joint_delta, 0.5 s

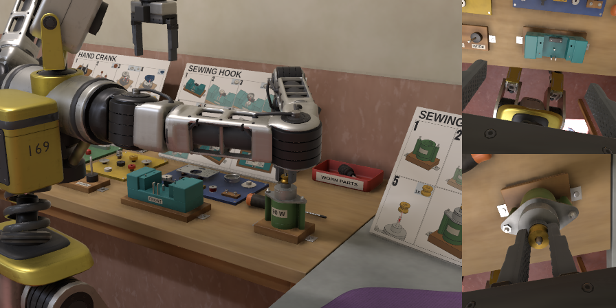R joints 84 71 -76 115 -88 98 36, 384 -316 134, 0 0 -100, 13 -99 0, 21. L joints 142 21 -103 93 -42 96 -112, 346 52 367, 0 0 -100, 0 -100 0, 110. Torso joints 375. Base. Camera -667 -1100 608, 71 64 -31, 67 -74 0

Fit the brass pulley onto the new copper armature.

R496501498501496494499513 B500500500
